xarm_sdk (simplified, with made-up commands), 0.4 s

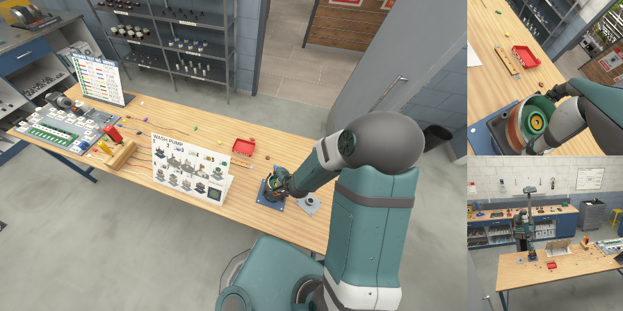R 412 248 150, 0 0 -100, 84 55 0, 89, tips 14 -5 125, 24 98 125, 6 99 125. Base. Head 35 56. Camera -1 214 915, 46 32 -83, 57 -82 0
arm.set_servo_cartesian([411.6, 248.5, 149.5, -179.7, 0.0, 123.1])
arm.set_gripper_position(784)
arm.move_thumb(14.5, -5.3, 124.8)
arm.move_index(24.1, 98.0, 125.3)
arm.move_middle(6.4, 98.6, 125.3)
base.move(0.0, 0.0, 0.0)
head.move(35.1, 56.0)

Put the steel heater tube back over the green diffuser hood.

arm.set_servo_cartesian([410.8, 248.0, 148.1, -180.1, -0.1, 123.1])
arm.set_gripper_position(650)
arm.move_thumb(15.4, 26.4, 126.8)
arm.move_index(22.8, 80.3, 126.8)
arm.move_middle(6.4, 82.3, 124.8)
head.move(35.0, 55.9)
